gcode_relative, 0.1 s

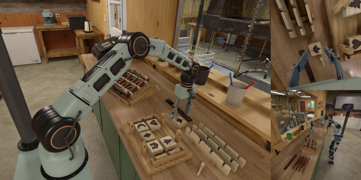R 636 148 78, 0 1 -100, -100 0 0, 72. Base. Camera 85 -436 650, 36 79 -49, 91 -41 2

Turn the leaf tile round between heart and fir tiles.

G91 G1 X0.0 Y0.1 Z-8.7 A-0.2 B-0.1 C0.3 S72.5
